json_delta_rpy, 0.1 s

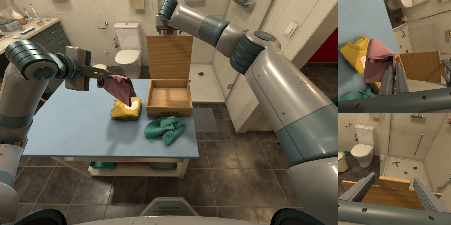R 959 -5 368, 85 -1 -53, -1 -100 0, 104. L 612 263 313, 74 -21 -64, 62 -18 77, 6. Base. Head 0 50. Camera 134 2 638, 64 0 -77, 0 -100 0

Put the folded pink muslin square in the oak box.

{"right": {"position": {"x": -11.5, "y": 0.6, "z": 7.3}}}
